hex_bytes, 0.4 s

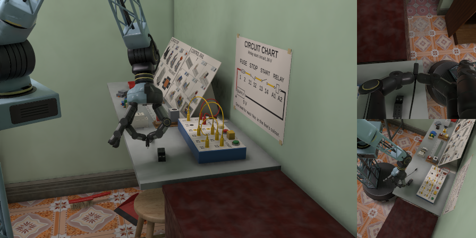R -99 447 1061, 5 86 -50, -99 -1 -12, 3, tips 0 -16 158, 30 103 173, 0 11 160, -30 95 176. Camera 565, 0 34 94, 100 0 0

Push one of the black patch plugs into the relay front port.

8167756287AE4A88FCFFF80083A7DA8008008008007B37C58007F2812
